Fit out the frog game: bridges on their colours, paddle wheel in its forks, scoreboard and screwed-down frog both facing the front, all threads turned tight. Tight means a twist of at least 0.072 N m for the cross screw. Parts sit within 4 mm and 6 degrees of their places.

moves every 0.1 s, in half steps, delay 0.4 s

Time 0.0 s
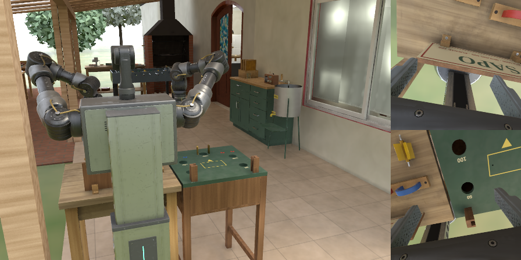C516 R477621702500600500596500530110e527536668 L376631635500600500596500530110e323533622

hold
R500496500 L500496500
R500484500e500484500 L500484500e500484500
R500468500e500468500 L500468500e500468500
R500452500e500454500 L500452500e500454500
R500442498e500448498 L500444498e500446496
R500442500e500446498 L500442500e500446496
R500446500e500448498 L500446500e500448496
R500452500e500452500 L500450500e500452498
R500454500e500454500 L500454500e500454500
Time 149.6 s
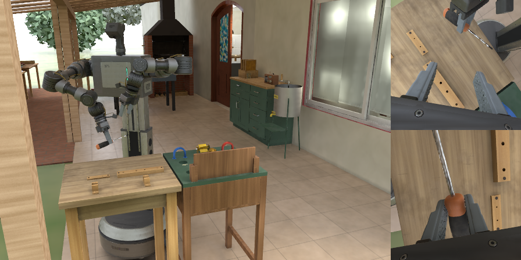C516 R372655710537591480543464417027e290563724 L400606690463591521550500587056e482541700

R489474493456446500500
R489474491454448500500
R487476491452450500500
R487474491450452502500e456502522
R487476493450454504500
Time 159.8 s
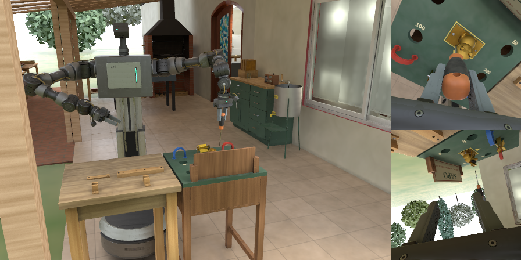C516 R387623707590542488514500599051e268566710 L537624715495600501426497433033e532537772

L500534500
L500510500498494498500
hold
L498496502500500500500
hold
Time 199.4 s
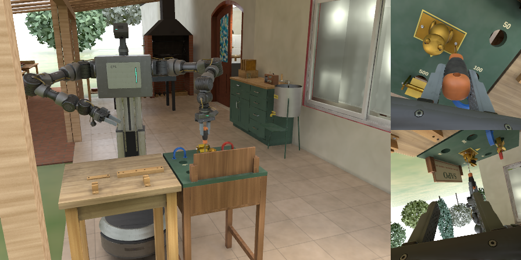C516 R387623707590542488514500599051e268566710 L512642706500600500417500444033e528550760

L500498500500500500500
L500500502
L500506502
L500514502
L500516500
L500516500498502500500
L500512500498512500500
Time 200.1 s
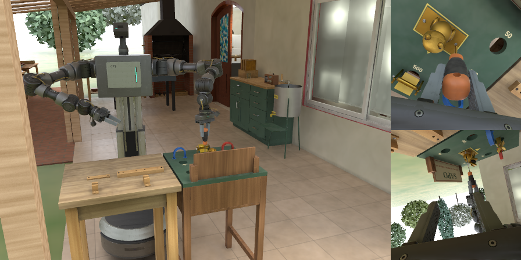C516 R387623707590542488514500599051e268566710 L512643706500600500424500435033e528551760

L500512502500524500500
L500510500500540500500
L500510500500558500500
L500506498500586500500e497490494
L500506498500612500500
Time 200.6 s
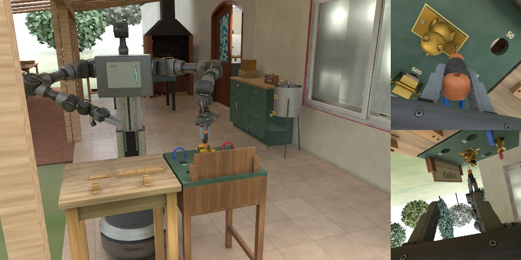C516 R387623707590542488514500599051e268566710 L512647707500600500422500437033e528552760

L500506498500626500500
L500506498500630500500e495488494
L500506500500632500500
L498506500500634500500
L500506500500634500500
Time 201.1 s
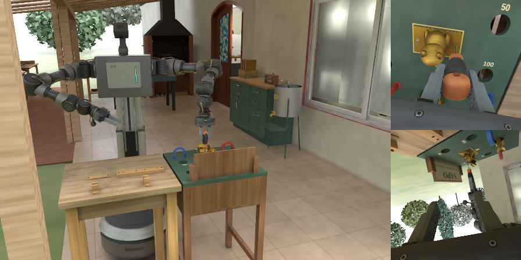C516 R387623707590542488514500599051e268566710 L512648707500600500401500488033e527551759

L500506500500634500500
L500506500500634502500e502506502
L498506500500632500500
L500508500500632500500
L500508500500632500500e500506500
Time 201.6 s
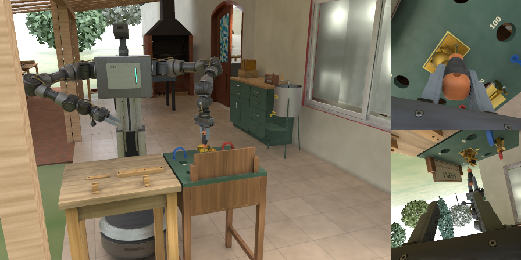C516 R387623707590542488514500599051e267566710 L512648706500600500442500581033e526548757

L500508500502632502500e500502498
L500508500502632500500e500508498
L500508502500634502500e498502498
L500508502500634502500e500504500
L500508502500632502500e505506506
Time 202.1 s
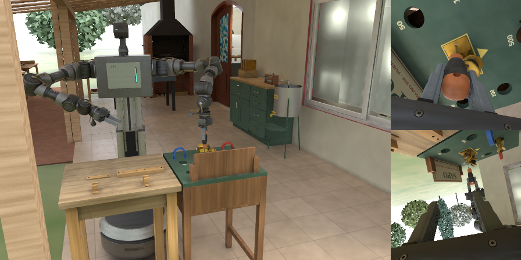C516 R387623707590542488514500599051e268566710 L511648706500600500545500589033e526548757

L500508502500632500500
L502508502500632500500e502506504
L502508502502632500500e502504502
L502508500502634500500
L502508500500634500500e500504500
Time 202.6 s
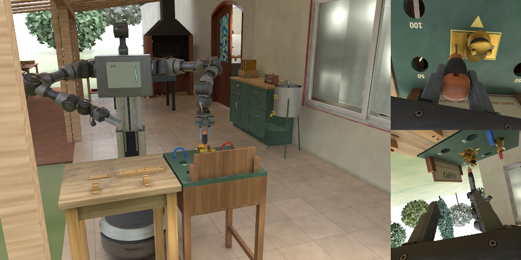C516 R387623707590542488514500599051e268566710 L511648707501600500600499502033e526548757

L502508502500632500500e502502504
L502508500500624500500
L502508500500584500500
L502508500500540500500
hold
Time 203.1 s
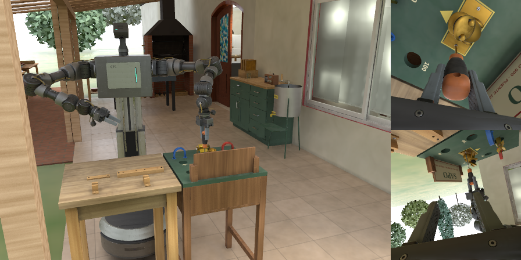C516 R387623707590542488514500599051e268566710 L511648707501600500549500413033e526548757

hold
hold
L502498500500450500500
L502490500500400500500
L500488500500368500500
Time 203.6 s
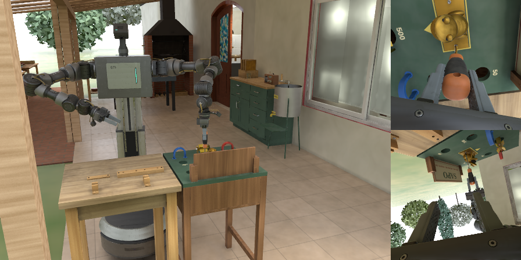C516 R387623707590542488514500599051e267566710 L511648707501600500492500400033e526548758

L500492500500366500500
L498498500500366500500e504508502
L498498500500366500500
L498500498500366500500
L500502498500366500500
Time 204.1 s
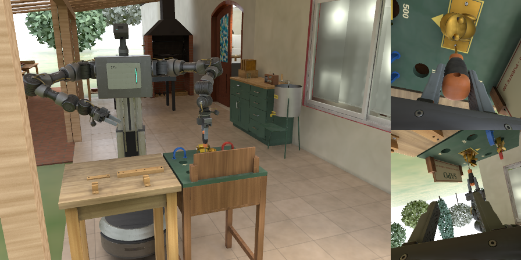C516 R387623707590542488514500599051e267566710 L512647707500600500542500409033e527549759

L500500498500364500500
L500498500500364500500
L500498500500364500500e502510504
L500500500500364498500
Re500500500 L500500500500364498500e500496500
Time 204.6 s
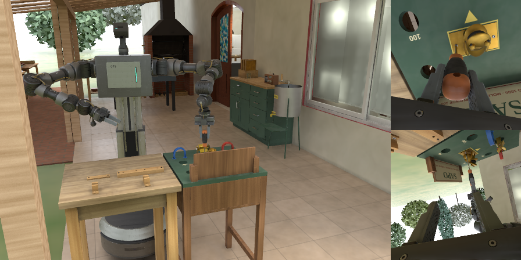C516 R387623707590542488514500599051e268566710 L511647706500600500600500496033e527552759

L500498500500364500500
L500498500500366500500
L500500500500366500500e500502500
L502500500500364500500e500496500
L500500500500364500500
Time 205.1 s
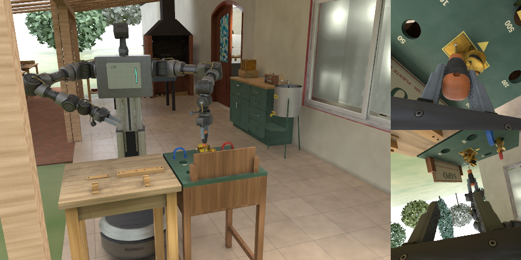C516 R387623707590542488514500599051e268566710 L511647706500600500547500588033e528555760

L500500502500364500500e502502502
L500500500500364500500e500496500
L500498500500366500500
L500500502500374500500
L500504502500416500500
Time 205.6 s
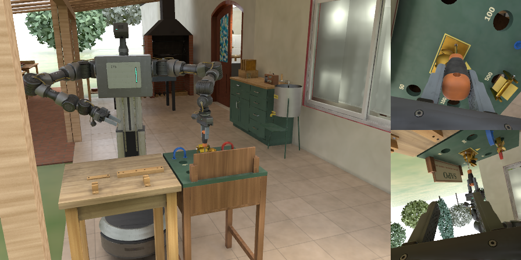C516 R387623707590542488514500599051e268566710 L512646706500600500442500582033e528555760

L500510500e500506498
L500512500500498500500e498496496
L500510500500520500500e498500500
L500506500500562500500e498496500
L500506500500602500500
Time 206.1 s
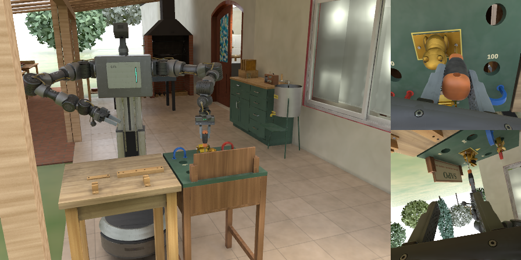C516 R387623707590542488514500599051e268566710 L512647707500600500400500495033e528556761

L500506500500630500500
L500506500500636500500e499484494
L500506500500636500500
L500506500500636500500
L500506500500636500500
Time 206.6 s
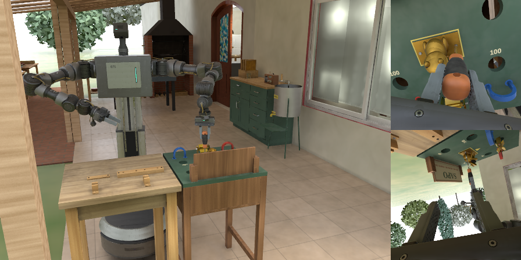C516 R387623707590542488514500599051e268566710 L512648707500600500403500525032e528555760

L500506500502638500500
L500506500500638500500
L498506500500638500500
L498506502500636500500
L498506500500638500500e495484494
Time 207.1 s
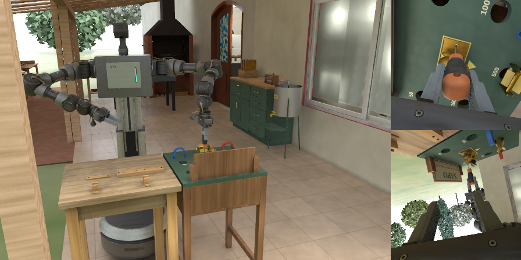C516 R387623707590542488514500599051e268566710 L512648706500600500478500598032e527552759

L500506502502636502500
L500506500502638502500e500496498
L500506502500636502500
L502508502500636502500e502504502
L502508502500636502500e500504500
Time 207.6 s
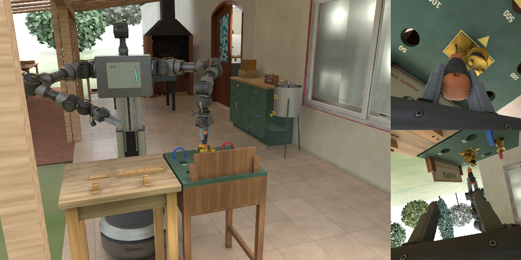C516 R387623707590542488514500599051e268566710 L511648707501600500578500563032e527549758

L500508502500636500500e500500500
L500508502500638500500
L502508500500636500500e502510504
L502508500502636500500
L502508500500628500500
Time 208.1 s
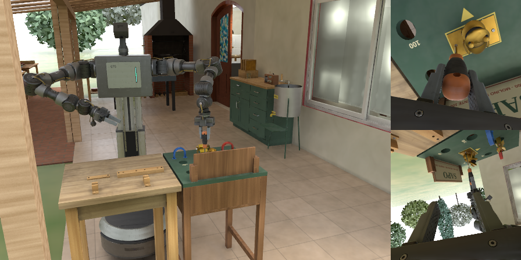C516 R387623707590542488514500599051e268566710 L511648707500600500591500459032e526548757

L502508502500590502500
hold
hold
L500508500500502500500
hold
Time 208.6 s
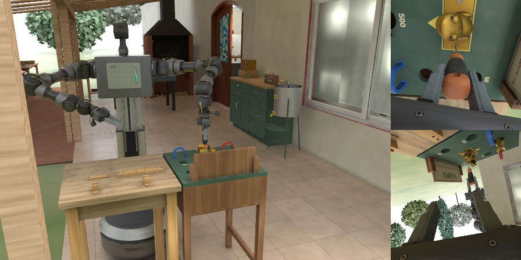C516 R387623707590542488514500599051e268566710 L511648707501600500505500400032e526548757

hold
hold
L502498500500452502500
L502492500500402502500
L500490500500370500500
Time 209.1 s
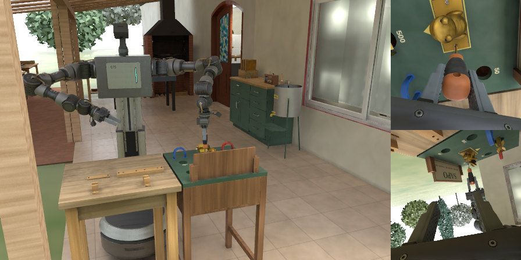C516 R387623707590542488514500599051e268566710 L511648707501600500487500401032e526548757

L498492502500366500500
L498496502500366500500e502510504
L498498500500364500500
L500500498500362498500
L500502500500366498500
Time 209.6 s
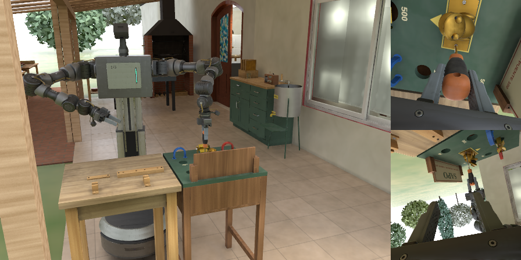C516 R387623707590542488514500599051e268566710 L512647707500600500537500407032e527549758

L500500498500366500500
L500500500500364500500e500510504
L500498500500364500500
L500498500500366500500
L500498500500364500500e502502500
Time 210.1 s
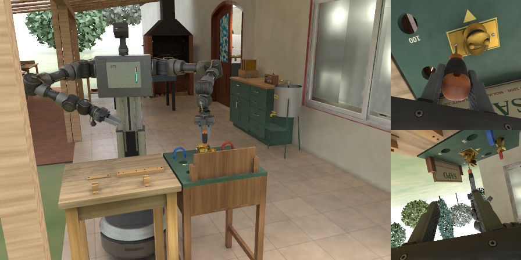C516 R387623707590542488514500599051e268566710 L511647707500600500600500491032e528553759

L502500500500364500500
L500500500500366500500e500498502
L500500500500364500500e500500502
L500500500500364500500e500496500
L500500500500364500500
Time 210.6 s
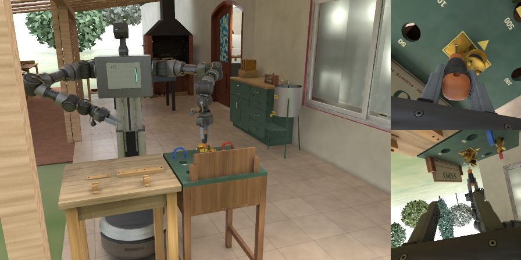C516 R387623707590542488514500599051e268566710 L511647707500600500552500585032e528555760

L500500500500366500500
L500498500500366500500e502510500
L500498500500364500500e500502502
L500500500500374500500e500496496
L500504500500412500500
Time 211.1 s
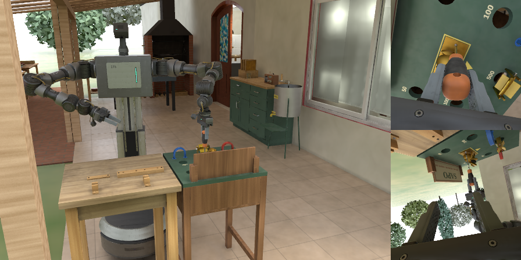C516 R387623707590542488514500599051e268566710 L512647706500600500447500584032e528555760

L500510500
L500510500500498500500
L500510500500522500500
L500508500500562500500
L500508500500600500500e498490496
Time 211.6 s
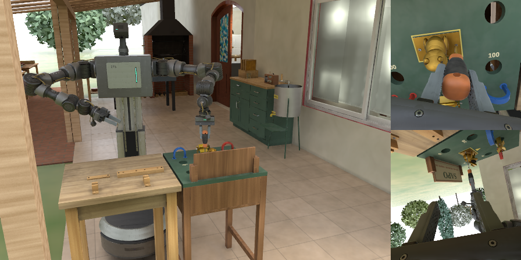C516 R387623707590542488514500599051e268566710 L512647706500600500400500500032e528556760

L500508500500626500500e498486496
L500508500500634502500e498484496
L500508500500636502500e500488496
L500508500500638502500e500490496
L500508500500638500500e498494496
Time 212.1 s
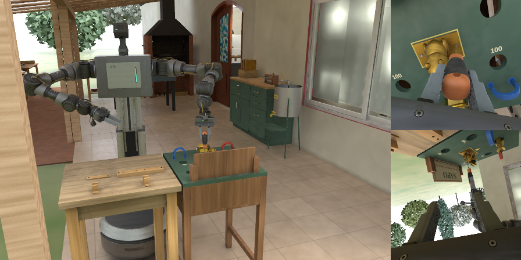C516 R387623707590542488514500599051e268566710 L512648706500600500405500530032e528556760

L500508500500636500500
L500508502500636500500
L500508502500636500500
L500508502500636500500
L500508500500634500500e495486494
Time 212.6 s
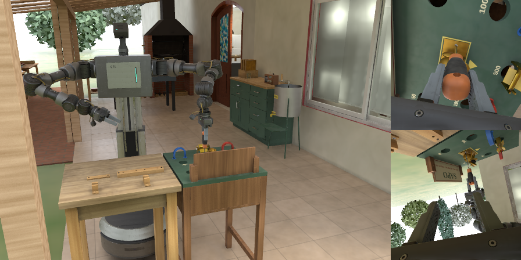C516 R387623707590542488514500599051e268566710 L512648706500600500483500598032e527552759

L500508502500636500500e495482494
L500508502500634500500e498498498
L500508502500636500500
L502508500502636502500
L502508502502634502500e502504502
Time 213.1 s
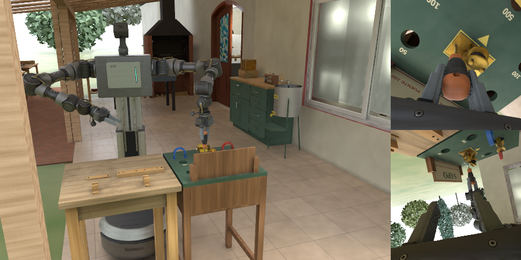C516 R387623707590542488514500599051e268566710 L511648707500600500580500560032e527550758

L502508502500636502500e498502498
L502508502500636500500e502506504
L502508502500634500500e502510504
L502508500500636500500
L502508500500628502500
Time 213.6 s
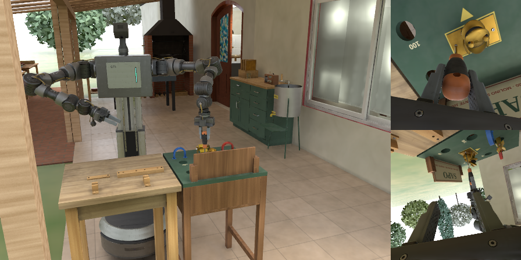C516 R387623707590542488514500599051e268566710 L511648707500600500590500457032e526548757

L502508500500588502500
L500508500500540500500
hold
hold
hold
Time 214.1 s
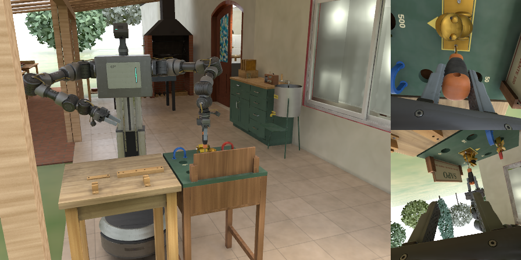C516 R387623707590542488514500599051e268566710 L512648707500600500504500400032e526548758

L502500502500452502500
L502492502500402502500
L500490500500370500500
L498492500500366500500
L498496500500366500500e502512504
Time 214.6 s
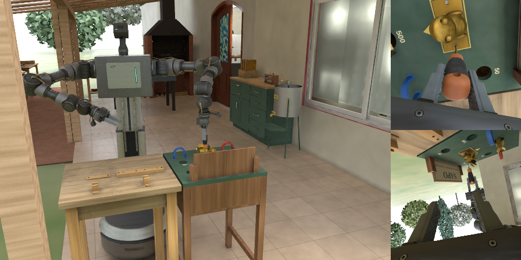C516 R387623707590542488514500599051e268566710 L511648707501600500487500401032e526548757

L498500500500366500500
L500500500500366500500
L500500500500366500500
L502500500500364498500e502512502
L500500500500364500500
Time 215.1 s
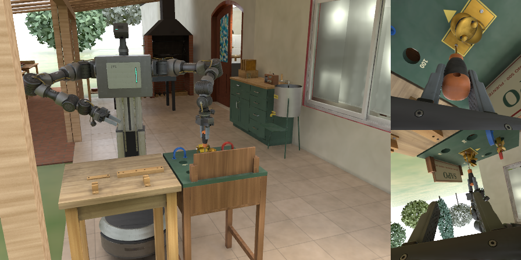C516 R387623707590542488514500599051e268566710 L511647707500600500573500432032e527551759

L498500500500364500500
L500498500500366500500
L500500500500364500500e502508498
L502500500500364500500
L500500500500364500500e500496498
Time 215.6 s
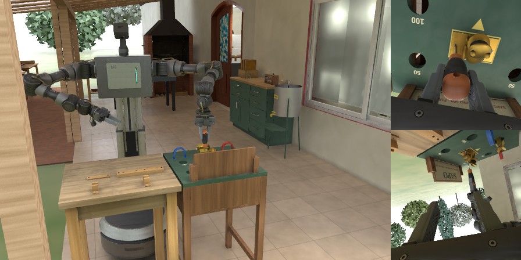C516 R387623707590542488514500599051e268566710 L512647707500600500594500535032e528554760

L500500500500366500500
L500498498500366500500
L500500500500364500500e500498502
L500500500500366500500
L500498500500366500500e500498502
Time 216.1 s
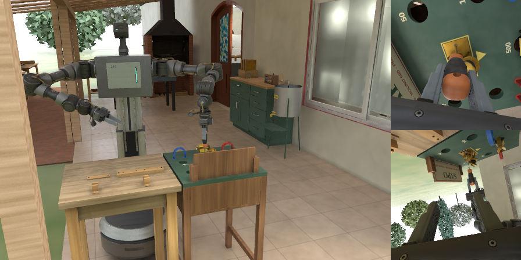C516 R387623707590542488514500599051e268566710 L512647707500600500510500599032e528557760

L500500502500364500500e500498502
L500500502500372500500
L500504500500414500500e500500496
L500510500
L500510500500498500500
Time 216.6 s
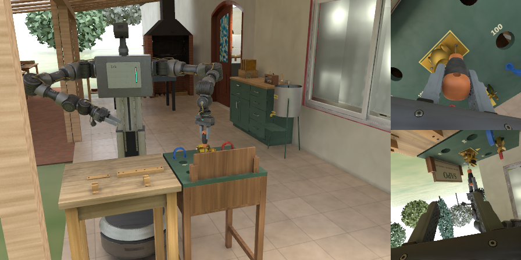C516 R387623707590542488514500599051e268566710 L512647706500600500416500555032e528557761

L500508500500520500500
L500508500500562500500
L500508500500602500500e498490496
L500508500500626500500e499486492
L500508500500634500500e498486496
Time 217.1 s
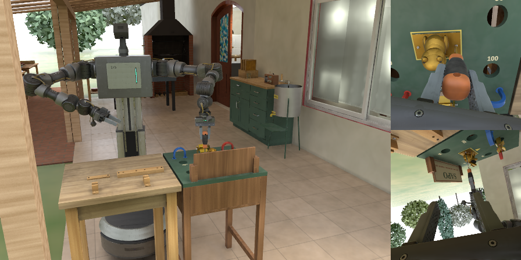C516 R387623707590542488514500599051e268566710 L512648706500600500400500498032e528557760

L500508500500636502500e500488496
L500508500502636502500
L500508500502634500500
L500508500500634500500
L500508502500636500500
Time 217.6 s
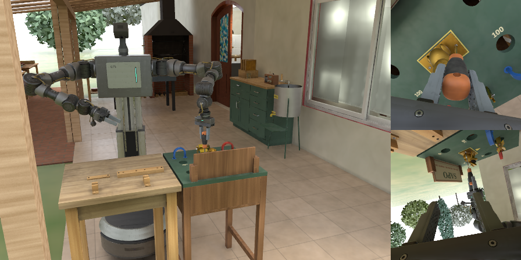C516 R387623707590542488514500599051e268566710 L511648707500600500426500568032e528554759

L500508502500638500500
L500508502500638500500
L500508500502636500500e495488492
L500510500502636500500e497486494
L500510502500634500500e498498498
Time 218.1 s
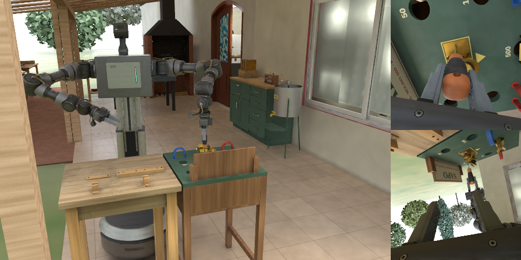C516 R387623707590542488514500599051e268566710 L511648706500600500525500597032e527552758

L502510502500636502500
L502510502500636502500e502508504
L502510502500636502500e502502502
L502510502500634500500
L502510502500634500500e498500498
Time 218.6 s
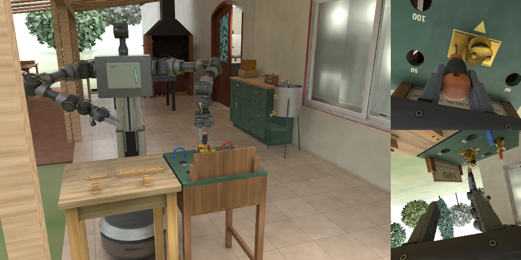C516 R387623707590542488514500599051e268566710 L511648707501600500598499521032e526549757

L502510500502634500500e502512502
L502510500502636500500
L502510500502628502500
L502510502500588502500
hold
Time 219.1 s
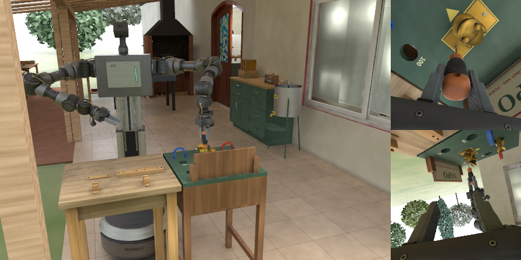C516 R387623707590542488514500599051e268566710 L511648707501600500564499423032e526548757

hold
hold
L500500500500452502500
L500494500500404502500
L500492500500372500500
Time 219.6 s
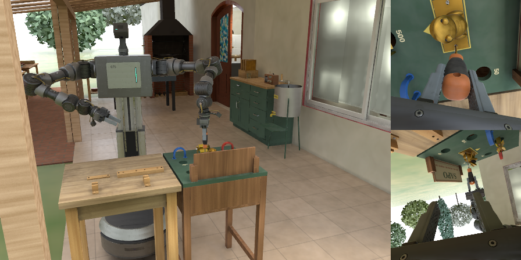C516 R387623707590542488514500599051e268566710 L511648707501600500488500401032e526548757

L500492502500366500500
L498496502500364500500e505512506
L498498500498364500500
L500500498500364500500
L500500500500366500500
